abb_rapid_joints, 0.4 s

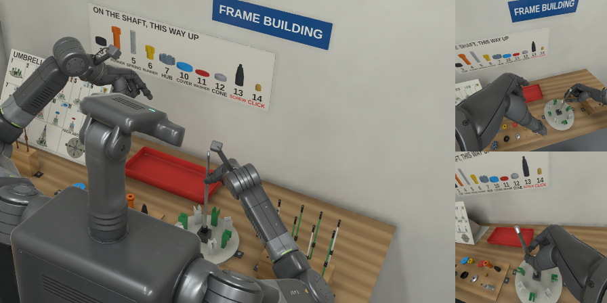R joints 52 16 -51 97 33 -62 80, 550 73 238, 4 71 -70, 100 -8 -2, 0, tips 15 37 124, 17 56 126, 6 45 63, -10 43 56, -22 42 51. L joints 69 57 -27 109 78 -88 55, 489 253 441, 4 -50 -87, -100 -8 0, 72, tips 15 12 123, 15 -106 124, 6 -43 74, -10 -40 66, -21 -39 60. Torso joints 277. Base. Camera -572 -457 1247, 74 32 -59, 44 -90 6
T_ROB_R: MoveAbsJ [52.2,16.4,-51.2,97.3,33.1,-61.6,79.7], vmax, fine, tool0;
T_ROB_R: g_MoveTo 0.0;
T_ROB_R: Set_thumb [15.5,36.9,123.9];
T_ROB_R: Set_index [16.8,55.7,125.7];
T_ROB_R: Set_middle [6.4,45.2,62.7];
T_ROB_R: Set_ring [-10.0,43.1,56.0];
T_ROB_R: Set_little [-22.0,42.1,50.8];
T_ROB_L: MoveAbsJ [68.7,56.7,-27.2,108.8,78.2,-88.4,55.1], vmax, fine, tool0;
T_ROB_L: g_MoveTo 71.8;
T_ROB_L: Set_thumb [15.1,12.3,123.0];
T_ROB_L: Set_index [15.4,-105.5,123.8];
T_ROB_L: Set_middle [6.3,-43.5,74.2];
T_ROB_L: Set_ring [-10.0,-40.1,66.0];
T_ROB_L: Set_little [-21.1,-39.2,59.8];
Set_torso [276.6];
Set_base [0.0,0.0,0.0];

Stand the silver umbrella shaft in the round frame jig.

T_ROB_R: MoveAbsJ [51.2,16.4,-51.4,96.8,32.4,-60.5,79.5], vmax, fine, tool0;
T_ROB_R: Set_thumb [18.5,52.0,118.9];
T_ROB_R: Set_index [19.2,38.8,118.8];
T_ROB_R: Set_middle [6.4,44.7,63.0];
T_ROB_R: Set_ring [-10.2,42.6,55.8];
T_ROB_R: Set_little [-21.6,42.1,50.7];
T_ROB_L: Set_thumb [15.1,12.0,123.1];
T_ROB_L: Set_index [15.6,-105.7,124.2];
T_ROB_L: Set_middle [6.3,-43.3,74.8];
T_ROB_L: Set_ring [-10.1,-40.1,65.9];
T_ROB_L: Set_little [-21.5,-39.3,59.8];
